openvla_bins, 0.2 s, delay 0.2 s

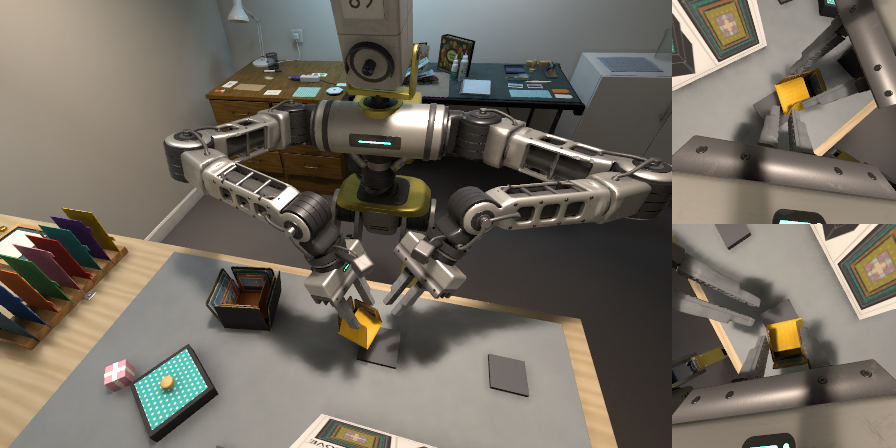R 44 155 581, 43 79 43, -53 61 -60, 44. L 105 142 576, -51 78 37, -48 -61 63, 14. Base. Camera 634, -7 -73 -68

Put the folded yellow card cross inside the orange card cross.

101 113 128 129 149 147 93 120 122 132 128 106 111 32 128 128 128
